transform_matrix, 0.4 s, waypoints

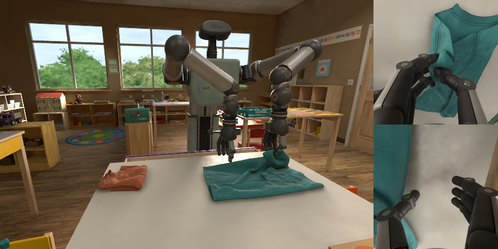R 407 -24 826, 0 -2 -100, -100 0 0, 60, tips 0 -40 145, 23 38 147, 0 38 147, -23 38 147. L 517 143 875, 0 0 -100, 100 9 0, 0, tips 0 5 143, 23 -2 144, 0 -13 148, -23 -3 144. Base. Camera 1166 -356 1167, -96 18 -23, 18 98 0
right matrix: -0.001 -1.000 0.002 0.407 -1.000 0.001 -0.017 -0.024 0.017 -0.002 -1.000 0.826; gripper: 0.060; thumb: 0.000 -0.040 0.145; index: 0.023 0.038 0.147; middle: 0.000 0.038 0.147; ring: -0.023 0.038 0.147
left matrix: -0.089 0.996 -0.005 0.517 0.996 0.089 0.003 0.143 0.004 -0.005 -1.000 0.875; gripper: 0.000; thumb: 0.000 0.005 0.143; index: 0.023 -0.002 0.144; middle: 0.000 -0.013 0.148; ring: -0.023 -0.003 0.144
base: 0.000 0.000 0.000

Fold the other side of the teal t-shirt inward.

right matrix: -0.037 -0.999 0.000 0.408 -0.999 0.037 -0.009 -0.039 0.009 -0.001 -1.000 0.833; gripper: 0.054; thumb: 0.000 -0.037 0.145; index: 0.023 0.035 0.147; middle: 0.000 0.036 0.147; ring: -0.023 0.035 0.147
left matrix: -0.089 0.996 -0.005 0.517 0.996 0.089 0.003 0.144 0.004 -0.005 -1.000 0.875; thumb: 0.000 -0.003 0.139; middle: 0.000 -0.002 0.144; ring: -0.023 -0.002 0.144
